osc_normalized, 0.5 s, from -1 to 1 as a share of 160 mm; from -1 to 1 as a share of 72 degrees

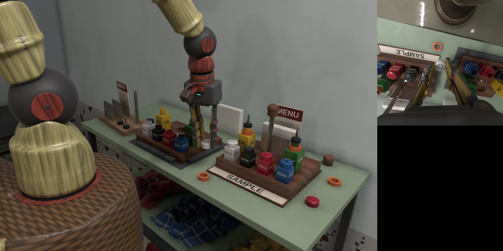R 391 -176 112, 13 -2 -99, -3 100 -3, 30. Base. Camera -282 -547 460, 78 50 -37, 54 -84 1

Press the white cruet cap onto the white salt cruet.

[0.172, 0.708, 0.115, -0.002, -0.038, -0.049, 0.69, 0.000, 0.000, 0.000]
